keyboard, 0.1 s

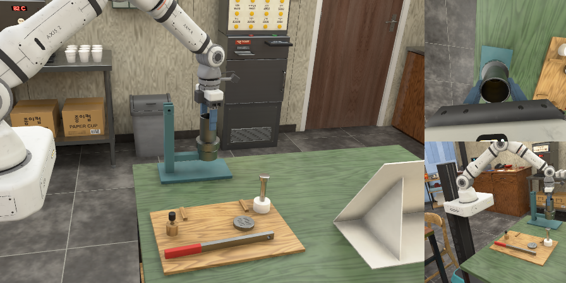R 3 486 1221, 0 100 0, 44 0 -90, 55. Base. Camera 1465, 1 41 91, 100 -3 0

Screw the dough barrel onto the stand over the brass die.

> e11 x10
